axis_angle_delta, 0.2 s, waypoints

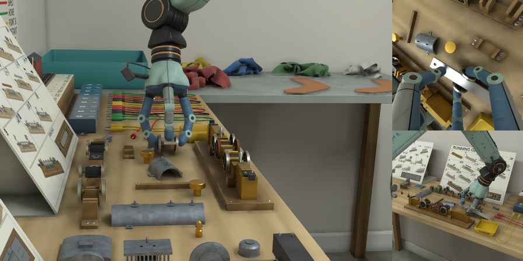R 508 6 37, -10 41 -91, 20 -88 -42, 44, tips 0 -34 146, 24 13 148, -26 14 148. Base. Camera 340 1053 304, 10 -97 -23, -99 -11 3

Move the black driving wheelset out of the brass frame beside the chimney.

position: -0.1 0.0 -0.1; rotation: -0.91 -0.38 -0.17 0.1; gripper: 3.0; thumb: 0.0 0.0 0.0; index: -0.7 -0.2 -0.2; middle: 0.8 -0.2 -0.2
